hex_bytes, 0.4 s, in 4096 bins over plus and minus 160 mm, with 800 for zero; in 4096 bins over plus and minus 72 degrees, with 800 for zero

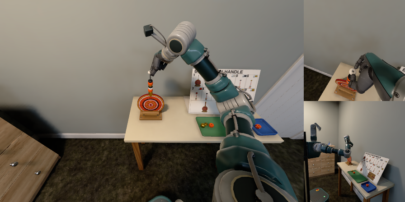R -5 241 472, -43 90 2, 2 -1 100, 10, tips 18 29 106, 18 63 108, 6 44 67, -10 41 60, -22 40 55. Base. Head -25 42. Camera 554, 0 67 74, 100 0 0

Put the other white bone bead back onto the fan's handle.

7E17FC84C800800800EED800800800800800800800800800800800800800800800800800800800800
